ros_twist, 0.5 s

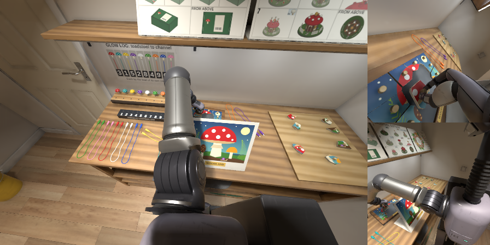R 5 -650 65, 0 0 -100, -99 10 0, 2, tips 13 29 104, 13 49 106, 6 37 55, -8 35 49. Base. Head -85 52. Camera 56 -78 682, 5 -61 -79, -100 -9 0

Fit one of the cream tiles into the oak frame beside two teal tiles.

twist: {linear: {x: -0.013, y: -0.015, z: -0.038}, angular: {x: -0.02, y: 0.03, z: 0.07}}
gripper: {position: 0.000}
thumb: {thumb_x: 0.000, thumb_y: 0.000, thumb_z: 0.000}
index: {index_x: 0.000, index_y: 0.000, index_z: 0.000}
middle: {middle_x: 0.000, middle_y: 0.000, middle_z: 0.000}
ring: {ring_x: 0.000, ring_y: 0.000, ring_z: 0.000}
cmd_vel: {linear: {x: 0.000, y: 0.000}, angular: {z: 0.000}}
head: {pan: 0.00, tilt: 0.00}
